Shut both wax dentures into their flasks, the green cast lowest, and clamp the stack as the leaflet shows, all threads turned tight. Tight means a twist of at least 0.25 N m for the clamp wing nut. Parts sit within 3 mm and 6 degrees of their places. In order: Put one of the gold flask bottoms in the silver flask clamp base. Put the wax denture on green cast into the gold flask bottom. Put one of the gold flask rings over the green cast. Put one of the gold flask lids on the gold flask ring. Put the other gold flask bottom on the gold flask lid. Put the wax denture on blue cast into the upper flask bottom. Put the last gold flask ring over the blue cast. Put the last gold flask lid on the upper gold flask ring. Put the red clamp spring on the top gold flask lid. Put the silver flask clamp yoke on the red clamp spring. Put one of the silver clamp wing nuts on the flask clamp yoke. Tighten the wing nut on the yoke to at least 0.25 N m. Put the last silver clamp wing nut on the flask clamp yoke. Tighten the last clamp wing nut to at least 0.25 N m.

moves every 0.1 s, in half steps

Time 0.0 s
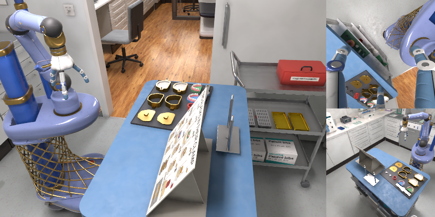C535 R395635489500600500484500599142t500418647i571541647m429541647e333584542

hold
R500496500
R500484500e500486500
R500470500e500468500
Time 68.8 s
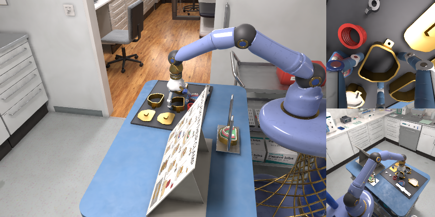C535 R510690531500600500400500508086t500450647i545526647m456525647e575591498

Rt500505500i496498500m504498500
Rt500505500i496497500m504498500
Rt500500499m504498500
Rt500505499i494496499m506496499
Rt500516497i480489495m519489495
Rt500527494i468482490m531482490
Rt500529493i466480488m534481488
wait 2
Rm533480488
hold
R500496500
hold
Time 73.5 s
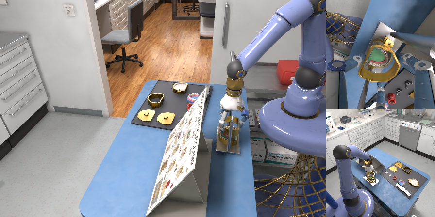C535 R563674464500600500402500521077t500454646i541524646m460523646e621555475

hold
R500500500
hold
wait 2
R500502500
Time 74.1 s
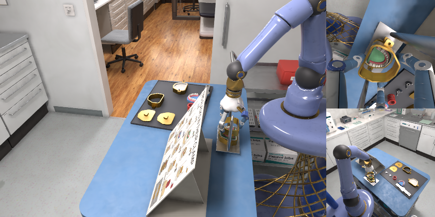C535 R562675464499600500402499521077t500454646i541524646m460523646e621555475

R502506501
R502508501
R500506500
R500506500
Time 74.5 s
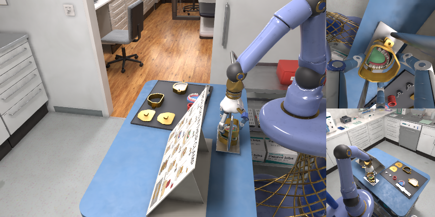C535 R563677464499600500402499521077t500454646i541524646m460523646e620556474

R500506500
R502508501
R502506501
R500502500
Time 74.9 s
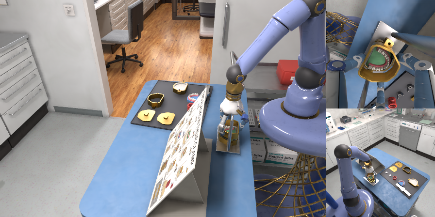C535 R563679464499600500402499521077t500454646i541524646m460523646e618556474

hold
R500498500
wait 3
R500504500500502500500
R500512500
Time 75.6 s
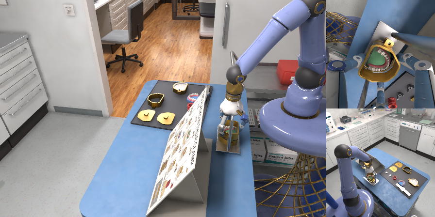C535 R563679464499600500402499521077t500454646i541524646m460523646e618557473

R500512500
R500506500
R500502500
hold
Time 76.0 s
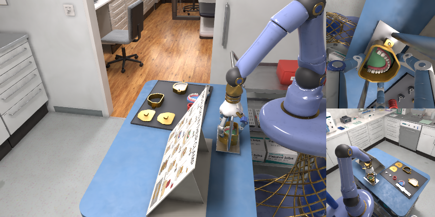C535 R563681464500600500402500521077t500454646i541524646m460523646e616557472

hold
R500502500t500521495i474484492m525484492
Rt500507499i491494499m509494499
Rt500499500i501500500m499500500
Rt500499500i501501500m499501500
R502502501t500499500i501501500m499501500
Rt500498500i501501500m499501500
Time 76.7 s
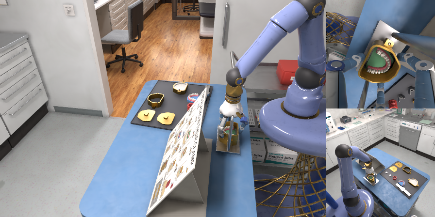C535 R563682464500600500402500521082t500452646i543526646m458524646e616557472

Rt500494500i504502500m495503500
Ri505502500
Rt500497500i504502500m496502500
Ri501500500
hold
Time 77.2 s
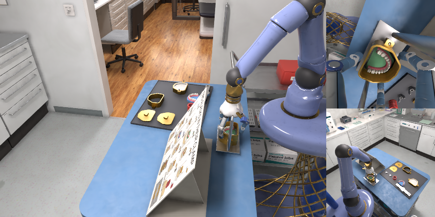C535 R563682464499600500402499522092t500447646i547527647m454527646e616557473

R500492500i499499500
R500484500
R500482500
R500486500
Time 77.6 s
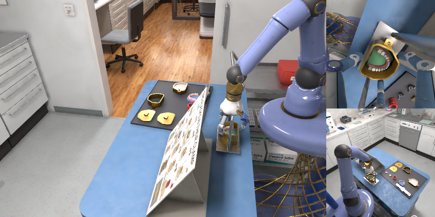C535 R563679464499600500402499522091t500447646i547527647m454527646e618557473

hold
R500496500
hold
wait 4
R502502501
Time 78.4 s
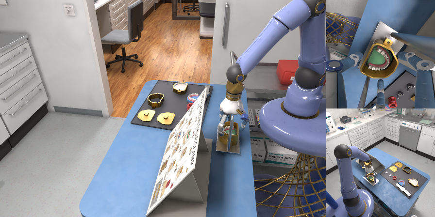C535 R563678464499600500402499522091t500447646i547527647m454527646e619556474

hold
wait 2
Rt500498501i501501501m499501501
Rt500491502i507504502m493504502
Rt500485503i515509502m484509502
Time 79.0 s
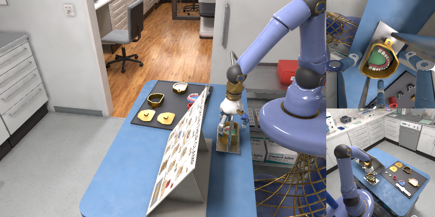C535 R563679464499600500402499522102t500441648i551529648m449530648e619556474

Rt500478500i520512500m480511500
Rt500481498i517510498m483510498
Rt500488498
Rt500494499
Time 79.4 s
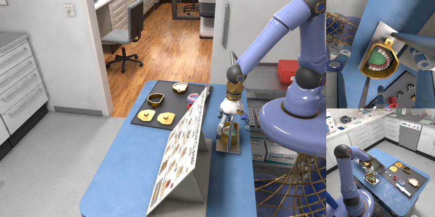C535 R563679464499600500402499522142t500419647i570541647m430541647e619556474

hold
hold
R500484500t500511500i495497500m505497500
R500466500t500512500i490494500m510494500
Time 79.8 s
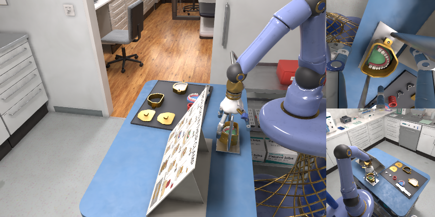C535 R563677464499600500402499521142t500420647i570540647m431540647e619556474

R502440501t500511499i490494500m510494500
R500418500t500507499i491495499m509494499
R500400500t500506500i491495500m509494500
R502392501501502498500t500505500i490494500m510494500
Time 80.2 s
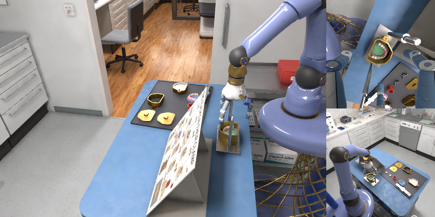C535 R563662464499600500402499521115t500434647i557533647m444532647e629552480

R501388503t500505500i490494500m511494500
R496392510t500506500i490494500m510495500
R490412536t500508500i490494500m510494500
R479440565t500508500i490494499m510494498
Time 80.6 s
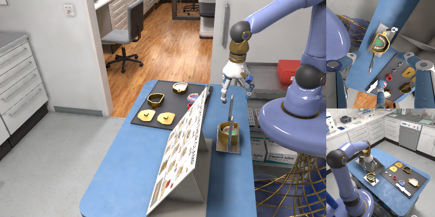C535 R561639469499600500402499522088t500442647i543525647m457525647e637550487

R462476585501502498500t500509500i490494495m510494495
R448508588t500509500i490494491m510494491
R433532574500504500500t500509500i489494487m511494488
R419542558t500510496i490494491m510494491
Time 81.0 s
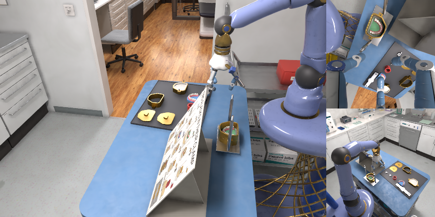C535 R550641485500600499403500524059t500454647i529517636m471516636e630551485

R410546543502504501500t500511492i491495495m509495495
R405548533t500512488i497498498m502499498e398542467
R403550527502504501500t500511489i496498499m503498499
R402550526501504503500t500510494
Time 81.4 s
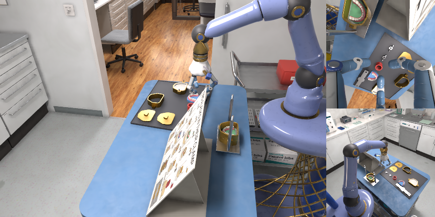C535 R530651493501600500404501527041t500469634i523513633m477513633e609560479

R401552528501504503500t500507498m502499500
R403552527501504503500t500499503i497498499m503499499
R402550526t500501501i490494495m510495495
R403552524501502503500t500498499i501500500m500500501
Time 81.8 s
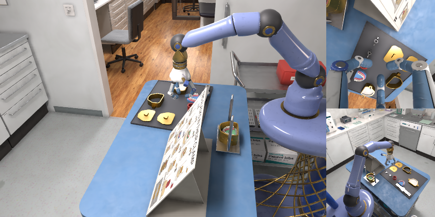C535 R510661499501600500404501529029t500472635i517510630m483510630e589574480

R407560525501502503500t500505497i502501501m499501501
R419568521t500503499i505503503m495502503
R442570514500502504500
R465566507
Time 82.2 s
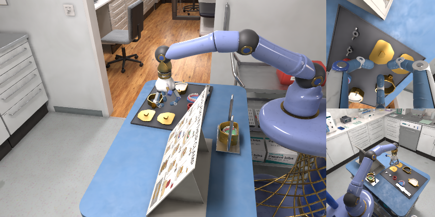C535 R496675503501600500405501530033t500475633i521512633m479512633e574593485

R485548502
R494530501
R498514499
R500506500
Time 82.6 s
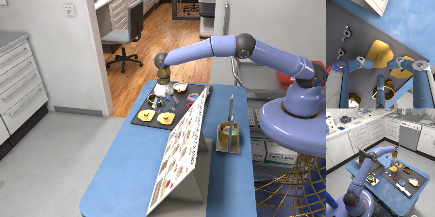C535 R495681503500600500405500530034t500475633i521512633m478512633e572597486

hold
R500500500
hold
hold
R503512502
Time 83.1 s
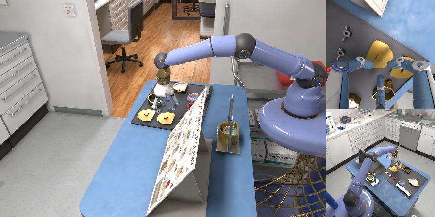C535 R494681503500600500405500530034t500475633i521512633m478512633e572597486

R505526503
R505542503
R503550502
R502546501
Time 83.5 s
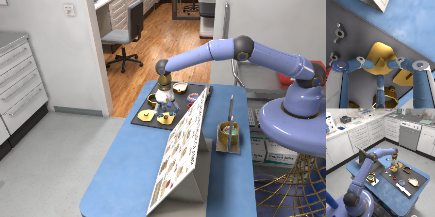C535 R495690504500600500405500531034t500475633i521512633m478512633e571599486

R500534500
R500522500
R500516500
R500510500
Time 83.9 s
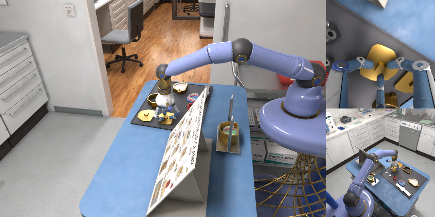C535 R495694504499600500405499531033t500475633i521512633m478512633e570601486

hold
Rm500501500
Rt500506500i496498500m505498500
hold
Ri496498500
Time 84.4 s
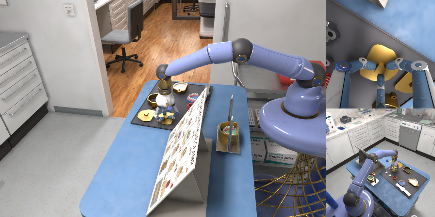C535 R495694504499600500405499531025t500481632i518511632m482510632e570601486

Rt500502501i496498501m504498501
Rt500502501m504498501
Rt500502501i496498501m504497501
Rt500503500i496498500m504497500
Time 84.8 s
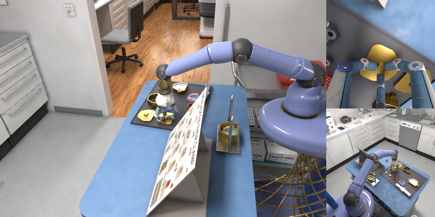C535 R495694504499600500405499531017t500483633i515509633m487508633e570601486

Rt500499500i501500500m504497500
Rt500504497i493496495m507496495
Rt500510493i486492489m514492489
R501504498t500515490i480489483m519489483
Ri481489484m518490484
Ri481489485
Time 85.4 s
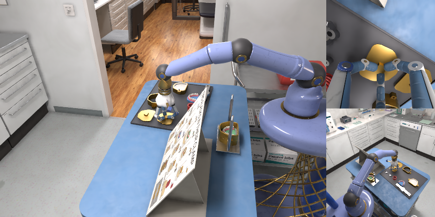C535 R495694504499600500405499531015t500484631i514508631m488507632e570601486

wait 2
R501494498
R501482498
R501462498
R502442501
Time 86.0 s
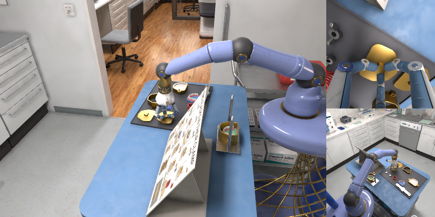C535 R495691503500600500405500530015t500484631i514508632m488507632e571600486

R504418500e516468493
R513402498
R532398494
R554402493
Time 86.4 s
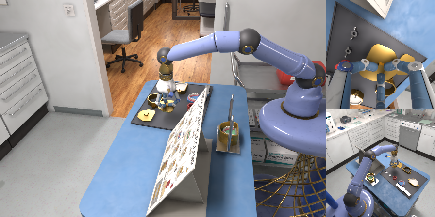C535 R498673503499600500405499530015t500484631i514508632m488507632e576590484

R572412490499498497500
R584420486499496497500
R589426485
R591426486501496498500
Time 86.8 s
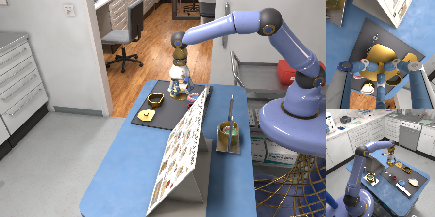C535 R514656500499600500404499529015t500484631i514508632m488507632e592571481

R592428484
R592432477499496497500
R592438465499496497500
R590448452499496497500
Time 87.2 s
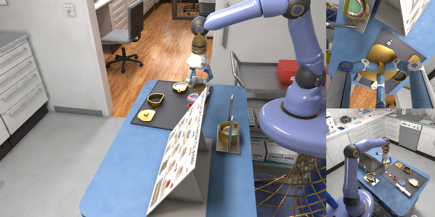C535 R533642495499600500403499526015t500484631i514508632m488507632e612558482

R587464436499496497500
R582474424499496497500
R578482416499496497500
R575492412499496497500
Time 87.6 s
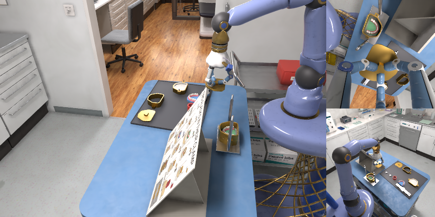C535 R550636480499600500403499523015t500484631i514508632m488507632e630552485

R570510414
R563532421499498497500
R542564448
R521594473
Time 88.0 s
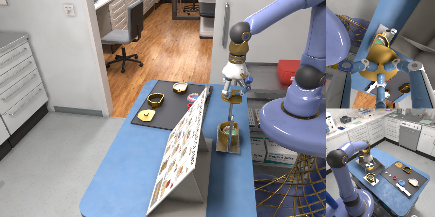C535 R562643465500600501402500521015t500484631i514508632m488507632e636551486

R506610490
R501610498
R500600500499498502500e451514461
R499586502e455516463
